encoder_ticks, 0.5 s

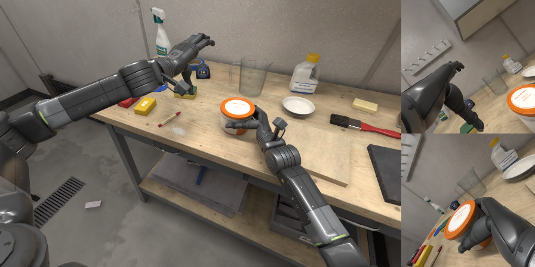R joints 44 -2 -44 68 -156 14 -93, 624 166 963, 20 97 -12, 98 -20 4, 96, tips 6 -12 122, 19 109 122, 2 106 125, -13 104 121, -28 101 104. L joints 65 68 -56 112 22 -33 60, 601 289 1115, 73 -15 -67, -66 13 -74, 96, tips 15 31 112, 21 -124 112, 4 -125 114, -12 -125 110, -29 -121 89. Torso joints 288. Camera 91 40 1383, 65 33 -69, 44 -90 -2
2551,2031,1544,2823,275,2206,991,96,6,-12,122,19,109,122,2,106,125,-13,104,121,-28,101,104,2791,2819,1409,3317,2299,1671,2731,96,15,31,112,21,-124,112,4,-125,114,-12,-125,110,-29,-121,89,288

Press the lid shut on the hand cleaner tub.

2548,2039,1545,2834,275,2211,991,96,10,-26,116,20,124,112,4,119,118,-13,118,114,-28,115,95,2792,2818,1408,3316,2301,1671,2730,96,15,31,112,21,-124,112,4,-125,113,-12,-125,110,-28,-120,89,288
